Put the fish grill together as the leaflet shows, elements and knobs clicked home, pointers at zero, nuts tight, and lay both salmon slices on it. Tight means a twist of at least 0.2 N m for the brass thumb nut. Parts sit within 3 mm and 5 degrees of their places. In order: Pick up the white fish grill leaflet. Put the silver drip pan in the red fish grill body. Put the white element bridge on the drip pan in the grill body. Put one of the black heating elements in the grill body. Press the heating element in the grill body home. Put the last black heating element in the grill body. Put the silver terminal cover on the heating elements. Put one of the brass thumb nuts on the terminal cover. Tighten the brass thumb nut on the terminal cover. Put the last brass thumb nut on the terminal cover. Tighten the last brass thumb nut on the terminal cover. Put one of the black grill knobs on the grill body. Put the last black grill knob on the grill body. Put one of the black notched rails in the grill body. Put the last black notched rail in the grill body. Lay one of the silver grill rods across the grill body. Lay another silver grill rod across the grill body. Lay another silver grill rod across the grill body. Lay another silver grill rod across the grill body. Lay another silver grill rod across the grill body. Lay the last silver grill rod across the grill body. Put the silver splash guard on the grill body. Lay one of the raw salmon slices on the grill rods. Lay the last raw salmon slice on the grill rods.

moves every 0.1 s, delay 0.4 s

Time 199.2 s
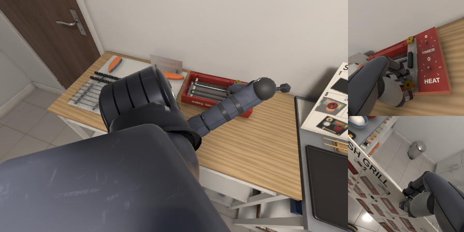C556 R619582169481598509589521460000t515539625i521554625m504550626r487547621l473550609e553507116 L575643362500600500503500400018t515470624i524438625m506437625r490460563l479461557e506630312 E573556

L499499499499548499500l500500498
L499500500499548500500r500499497l500499498
L499500500499548500500i499508498m500507497r500499498l500499498
L499500500499548499500
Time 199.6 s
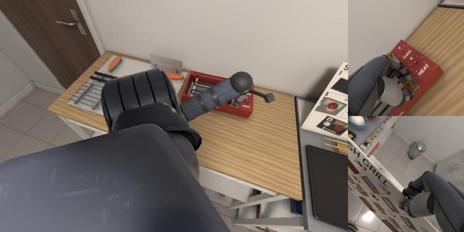C556 R619581169481598509589521460000t515539625i521554625m504550626r487547621l473550609e553507116 L575643362499600501430500429018t515471624i524438625m506438625r490460560l479460554e485625326 E573556

L499500500499548499500e507477525
L499500500499548500500i499507498r500499499l500499499
L499500500499548500500
L499499500499544500500t501491498i499505498m499505498
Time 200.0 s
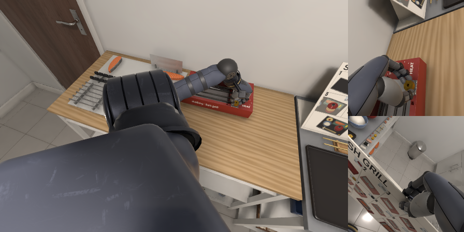C556 R619581169481598509589521460000t515539625i521554625m504550626r487547621l473550609e553507116 L575643361499600501400499494018t515470624i524438625m506437625r490459557l478459552e478613341 E573556

Lt500497499i500502499m500502499l500501500
L499500500500497499500t500501500i500499500m500499500r500501501l500501501
L499500500500472499500t500502500i500498500m501497500e479511490
L499500500500455500500t500503500i500496500m500496500
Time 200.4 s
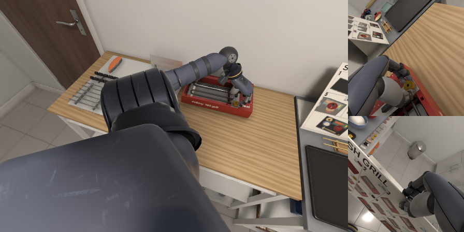C556 R619582169481598509589521460000t515539625i521554625m504550626r487547621l473550609e553507116 L575643361500600500421500562018t515471624i524439625m507437625r490458556l478458551e488605350 E573556

L499500500500447500500t500504500i500496500m500496500e472517480
L500499500501446500500t500502500i500493500m500496500r500501502l500500502e482521475
L501500500500446500500i500495500r500501506l501500503
L501500500500446500500i500498500m500499500l501501503e509529467
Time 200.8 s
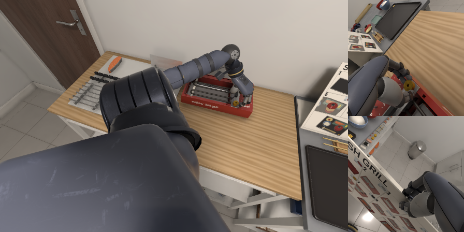C556 R619582169481598509589521460000t515539625i521554625m504550626r487547621l473550609e553507116 L575643361500600500417500556021t515473624i524437625m506436625r490459557l478459552e485607348 E573556

L500499500501446500500l501503504
L501499500501446501500r500500502l501502503
L501500500501446501500r500500502l501501503
L501499500501445501500t500496500i500504500m500504500r500500503l500499503
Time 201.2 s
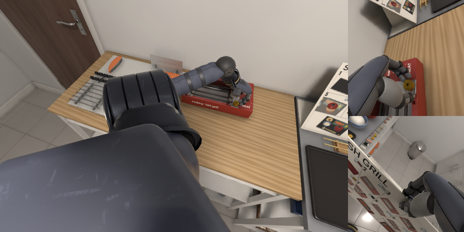C556 R619581169481598508589521460000t515539625i521554625m504550626r487547621l473550609e554507116 L575643361500600499402500479030t515476624i524431625m507431625r490460559l478459553e477616338 E573556

L501499500500445501500i500505500m500505500
L501500499500450501500t500496500i500505500m500505500
L501500499500469501500t500501500i500505500m500505500
Li500505500m500505500
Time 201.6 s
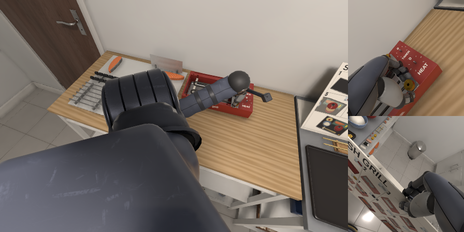C556 R619581169481598508589521460000t515539625i521554625m504550626r487547621l473550609e554507116 L575643362501600499449500414030t515475624i524431625m507431625r490460564l479462558e490627323 E573556

Lt501500500i499501500m500501499
L499500499500500501500t501493499i499502499m500503498r500500499l500500499
Lt501488497i499504498m499505497r500500497l500500497
L500500499500504501500t500492499i499504499m499504499l501500497
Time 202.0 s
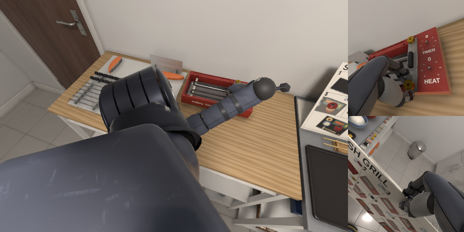C556 R619582169481598509589521460000t515539625i521554625m504550626r487547621l473550609e553507116 L575643362501600500516500401022t515473624i524437626m507436626r490460566l479461560e509629313 E573556

L500500500500521500500t500493498r500500497e479500511
L500499500500538500500t500493498i499505498m500505498r500500497l501499498
L499500500500546500500t500492498l501500498
Ri499491496 L499500500500548499500i499505498r500500497l500500498
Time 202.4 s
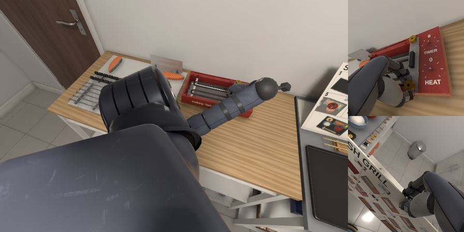C556 R619581169481598508589521460000t515539625i521554625m504550626r487547621l473550609e553507116 L575643362500600500517500401019t515471624i524437625m506437625r490460565l478461559e509629313 E573556

L499499500500548499500t500490497i499506498m500505498r500500497l500500498
L499499499499548500500t500488497i499507498m500506498l500500498
L499499499499548500500r500499498l500499498
L500499500499548499500t499489497m500507497r499499498l500499498
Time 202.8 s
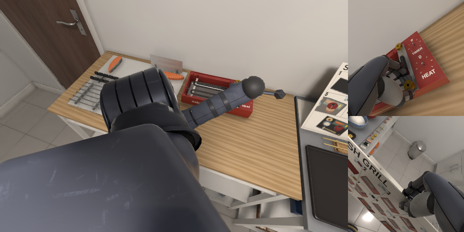C556 R619581169481598509589521460000t515539625i521554625m504550626r487547621l473550609e554507116 L575643362499600500469500405018t516470624i524437625m506437625r490460561l479460556e496628320 E573556

L499499500499548499500
L499499500499548499500
L500499500499548499500r500499499l500499499e508477525
L500499500499548499500
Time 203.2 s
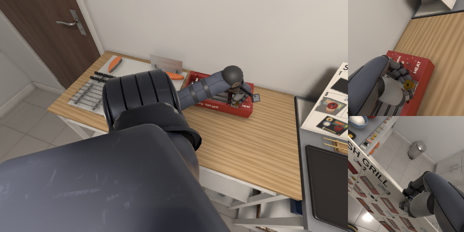C556 R619581169481598509589521460000t515539625i521554625m504550626r487547621l473550609e553507116 L575643361499600500413499451018t516470624i524437625m506437625r491460558l479460553e480621332 E573556

L499499500499548499500
L499499500500543499500t501491498i499504499m500505499r500499500
Lt500497500i500501500m500502500r499500500
L500499500500498500500t500501500i500499500m500499500r500501500
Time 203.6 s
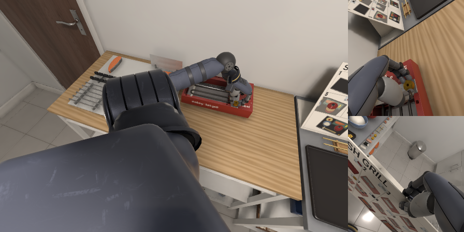C556 R619581169481598509589521460000t515539625i521554625m504550626r487547621l473550609e553507116 L575643361499600500402499522018t515470624i524438625m506437625r490459557l478459552e478609345 E573556

L499500500500473500500t499502500i500498500m500497500r500501500e481508492
L499500500500454500500t500503500i500497500m500496500
L499500500500447500500i500497500e470516482
L500499500500446500500i500498500
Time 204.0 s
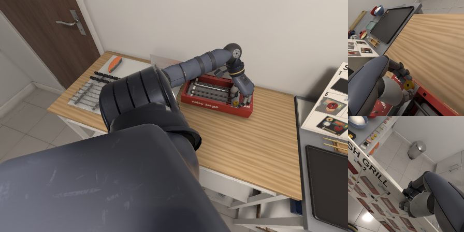C556 R619582169481598508589521460000t515539625i521554625m504550626r487547621l473550609e553507116 L575643361500600500429500571019t515471624i524438625m506437625r490458556l478458551e488603351 E573556

L501500500500446500500i500498500m500499500r500500502l500501501e494526472
L501500500501446500500t500501500i500498500m500499500r500500503l501502503
L501500500501446500500i500498500m500499500r500501503l501503503
L501499500501446500500t500501500r500501506l500501505
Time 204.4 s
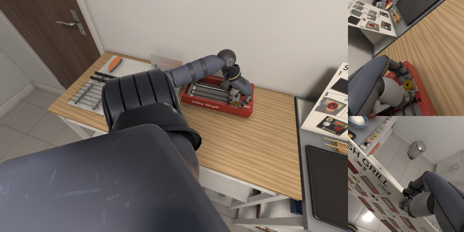C556 R619581169481598508589521460000t515539625i521554625m504550626r487547621l473550609e554507116 L575643362499600500402499520025t515474624i524435625m506433625r490459556l478458551e478608346 E573556

L500499500501446501500i500499500m501499500
L500500500501445501500t500495500i500504500m501504500r500500506l500500505
L501500500500445501500m500505500
L501499499500450501500t500495500i500504500m500505500
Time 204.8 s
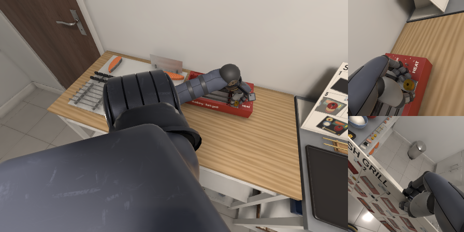C556 R619581169481598508589521460000t515539625i521554625m504550626r487547621l473550609e553507116 L575643362500600499419500442028t515475624i524432625m506432625r490459559l479460554e480620333 E573556

L501499499501469501500t501500500i500504500m500505500
Lt501499500i499500500m500501500
Rt498515494 Lt501494498i499502499m500503498r500500499l501500499
L499500499499500501500t501488497i499503499m500504498r500500497l501500497
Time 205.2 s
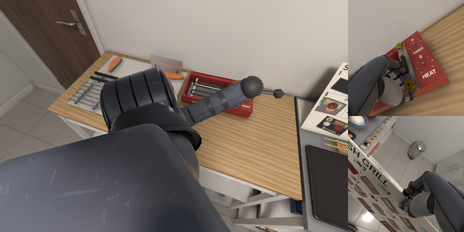C556 R619581169481598508589521460000t515539625i521554625m504550626r487547621l473550609e553507116 L575643362501600499489499401023t514472625i524434625m507434625r490460566l478461559e499628319 E573556

L500500499i500504499
Li500505499m500504499r500500497l501500497
Lr500500497l501500497
Lm499505498r500500497
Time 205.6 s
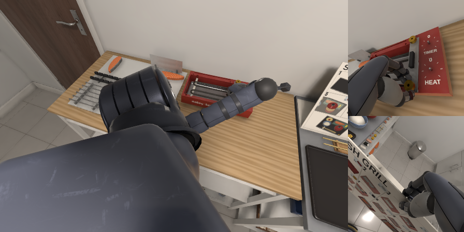C556 R619581169481598508589521460000t515539625i521554625m504550626r487547621l473550609e553507116 L575643362501600500516500401021t515471625i523436625m506436626r490460566l479461560e508628316 E573556

L500500501500511500500r500500497l500500498
L500500501500530500500m500505498r500500497l500500498
L499500500500544500500e456497520
L499500500500548499500t500490497r500499498l500499498
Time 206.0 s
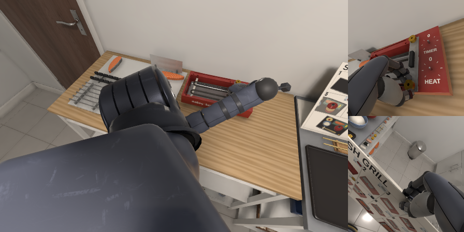C556 R619581169481598509589521460000t515539624i521554625m504550626r487547621l473550609e553507116 L575643362500600500516500401018t515469624i524436625m507437625r490460562l479461556e508628316 E573556

L500500501500548499500t500489497i499505498m500505498
L501500500500548500500t500488496i498506498m500506498
L500500500499547500500t500487496r499499499l500499499
L500500500499547499500
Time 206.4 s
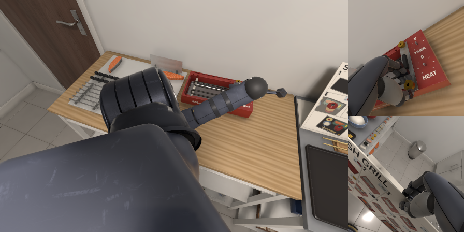C556 R619582169481598509589521460000t515539624i521553625m504550626r487547621l473550609e553507116 L575643362499600500477500403018t515469624i524436625m506437625r491461559l479461553e497628321 E573556

L500499500499548499500
L500499500499548499500r500499499l500499500
L500500499499547499500e503475525
L500500499499547500500
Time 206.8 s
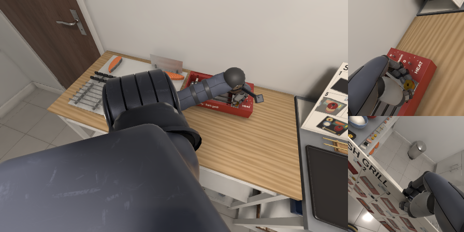C556 R619581169481598509589521460000t515539624i521553625m504550626r487547621l473550609e554507116 L575643362499600500418499443018t515469624i524437625m506437625r490459558l479460552e481620333 E573556

L500499499499548500500r500498499e525486516
L500499499499548499500
Rt499515494i500492497r501500500 L500499499500535499500t500493498i500503499m500503499r500499500
L500499499500511500500t500499500i500499500m500499500r500501500
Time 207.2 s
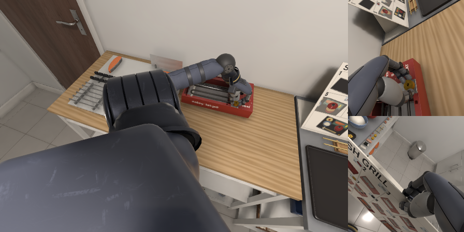C556 R619581169481598508589521460000t515539624i521553625m504550626r487547621l473550609e554507116 L575643362500600500401500512018t515469624i523437625m506437625r490458556l478458551e477608346 E573556

L499500499500484500500t500501500i500498500m500498500
L499500499500462500500t500502500i500497500m500497500r500501500
Ri499493498 L499500499500450500500t500503500i500496500m500496500e467511486
L500499500500448500500i500498500
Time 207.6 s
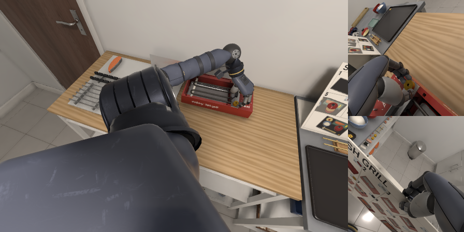C556 R619582169481598508589521460000t515539624i521554625m504550626r487547621l473550609e553507116 L575644362500600500429500570018t515470624i524437625m506437625r490457556l478458551e488602352 E573556

L500499500500448500500t500502500m500497500r500501502l500501501e486522478
L501500500501446500500i500499500r500503503l500500503
L501500500501445500500t501501500r500501506l500502505
L500499500501446500500t501501500m500499500l500501503e525532465
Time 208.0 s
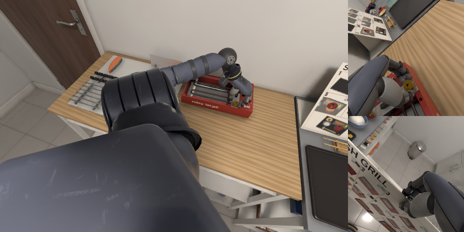C556 R619582169481598508589521460000t515539624i522553625m504550626r488548622l473550609e554507116 L575644362499600500405499530024t514473624i524433625m506434625r490458556l478458551e478605349 E573556

L500499501501445500500r500500503l501502504
L500499500501445500500r500500502
L501499500501445501500t500495500i500503500m500504500r500500504l501501503
L501500500501445501500l500500502
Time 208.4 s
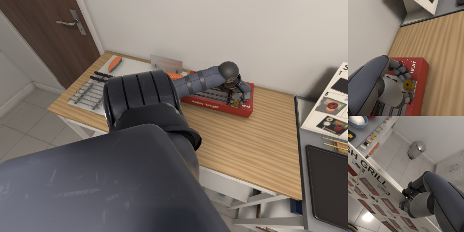C556 R619581169481598508589521460000t515539624i522554625m504550626r488548622l473550609e553507116 L575643361499600499412499452028t514475624i524432625m506431625r490460560l478459554e477616338 E573556

L501499499501456501500i500503500m500505500
L500499499501478501500t500501500i500504500m500505500
L499500500500494501500m501500500
Li500501500m500499500
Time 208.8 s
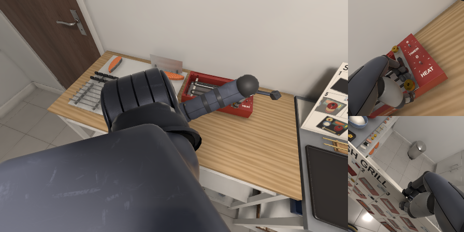C556 R619582169481598509589521460000t515539624i522553625m504550626r488548622l473550609e554507116 L575644362501600499476499403028t515474624i524432625m506431625r490460564l479461558e495627323 E573556

Lt500495499m500503499r500500499
Lt501489498i499503499m500506498r500500497l501500498
L500500500500511500500t501485496i499506498m500507497e488499508
L500500501500530500500t501490497m500505498r500500497l501499497
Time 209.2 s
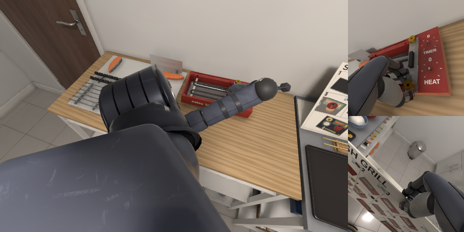C556 R619582169481598508589521460000t515539624i522553625m504550626r488548622l473550609e553507116 L575643362500600500516500401022t515472624i524436625m506436626r490460566l478461559e507628318 E573556

L499499501500543500500t501490497r500500497
Rt500515495i499492497 L499499501500547499500r500500497l500500498
L500500500500548499500t501489497m500505498r500500497l500500498e456484527
L500499500500548499500t500488496r500500497l500500498
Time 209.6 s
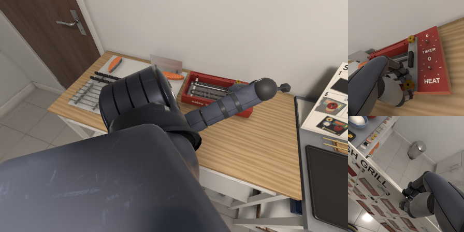C556 R619582169481598509589521460000t515539624i522553625m504550626r488548622l473550609e553507116 L575644362500600500509500400018t515469624i524435625m506437625r490460564l479461558e505628319 E573556

L500499500500548499500t500488497l500499498
L500500500500548499500r500499497l500499498
L500499500499548500500
L500499499499547500500t501488497l500499498e494471528
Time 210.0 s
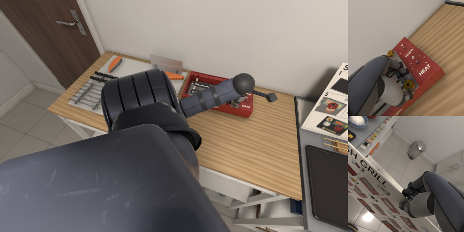C556 R619581169481598509589521460000t515539625i522553625m504550626r488548622l473550609e554507116 L575644362499600500444500417018t516469624i524436625m506437625r490460561l479460555e487624329 E573556

L500500499499547499500m499506498r499499499
L500500499499548499500e516483518
L500499499499548500500
L500499499499548500500r500498499
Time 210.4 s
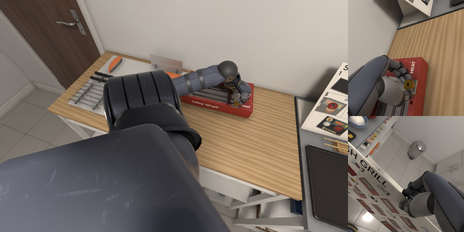C556 R619581169481598509589521460000t515539625i522553625m504550626r488548622l473550609e554507116 L575643362499600501401499486018t515469624i524436625m506437625r491459557l479459552e475608345 E573556

L500499499499535499500t501494498i499503499m500503499r500499500
L500499499500511499500t500500499i500499500m501500500r500501500
L500500499500484500500t499501500i500498500m500498500
L499500499500461500500t499502500i500497500m500496500e470507492
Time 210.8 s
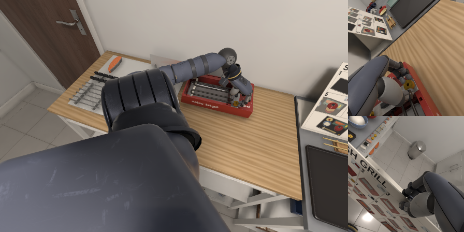C556 R619581169481598509589521460000t515539625i522553625m504550626r488548622l473550609e554507116 L575643362499600500412499547018t515469624i524436625m505437625r490458556l478459551e481602351 E573556

L499500499501450500500t500502500i500496500m500496500
L499499499501448500500i500499500m500497500e473512484
L500499500500448499500t500502500m500498500r500500501l500500501
L501500500500447499500t500502500i500500501r500500502l500501502e498529473
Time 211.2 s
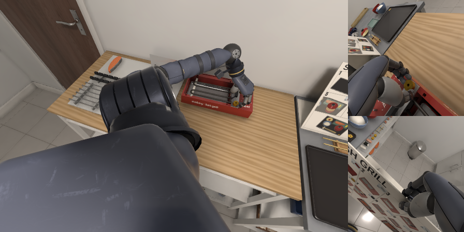C556 R619581169481598508589521460000t515539625i522553625m504550626r488548622l473550609e553507116 L575644362499600500417500556021t515472624i524435625m506436625r490459556l478459551e481602352 E573556

L501500500501446500500i500499500m500499500r500500503l500501503
L501499501501445500500i500499500r500500504l501501504
L500499501501445500500i500499500m501499500r500500502l500500503
L500499500501445500500r500500502l500500503
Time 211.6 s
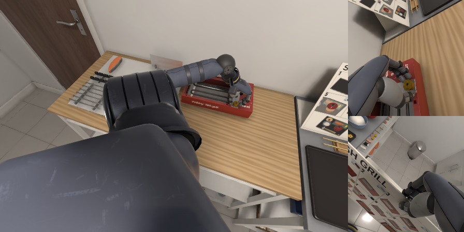C556 R619582169481598508589521460000t515539625i522553625m504550626r488548622l473550609e554507116 L575644361499600499402499482026t515474624i524433625m506432625r490459557l478459552e474610343 E573556

L501499500501445501500t500496500i500504500m501504500r500501505l501501504
L501499500501445501500r500501505
L500499500501456501500i500505500m500504500
L500499499501477501500t500497500i500504500m500504500
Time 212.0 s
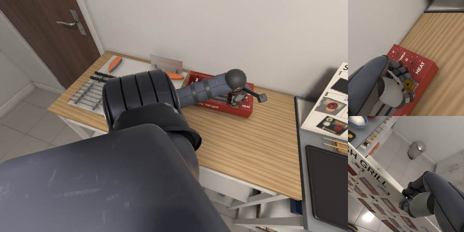C556 R619581169481598508589521460000t515539625i522553625m504550626r488548622l473550609e554507116 L575644362500600499438499421028t515475624i524432625m506432625r490459561l478460556e483621333 E573556

Lt500500501i500499500m499500500
Lt501497499i499502499m500502499
Lt501491497i499504498m500504498r500500497l500500498
L499500500500509500500t501487496i499507498m500506498
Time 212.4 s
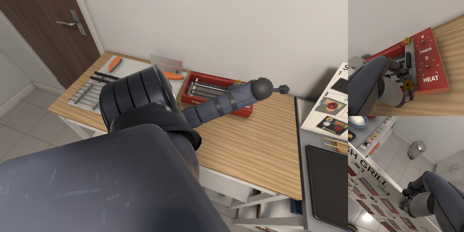C556 R619582169481598508589521460000t515539625i522553625m504550626r488548622l473550609e553507116 L575644362501600500510499401022t515472624i524435625m507435625r490460565l479461559e504627321 E573556

L500500501500528500500r500500497l501500497e471497515
L499499501500543500500i499507498m499506498r500500497
L499499500500548500500m500505498l501499497
L500500500499548500500r500500497
